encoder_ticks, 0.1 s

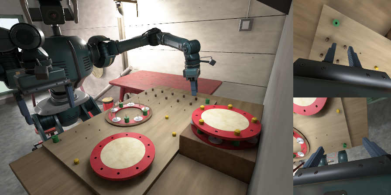R joints 121 54 -105 119 -69 91 -117, 374 -211 164, 0 0 -100, 0 -100 0, 110. L joints 109 48 -116 75 -80 75 -141, 572 351 82, 13 3 -99, 25 -97 0, 34. Torso joints 270. Base. Camera 869 -348 376, -60 69 -40, 77 64 -5
3423,2667,855,3407,1257,3080,715,110,3283,2589,726,2902,1142,2905,447,34,270,0,0,2048

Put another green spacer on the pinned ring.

3423,2667,855,3408,1257,3080,715,110,3253,2536,719,2745,1166,2891,379,34,270,0,0,2048
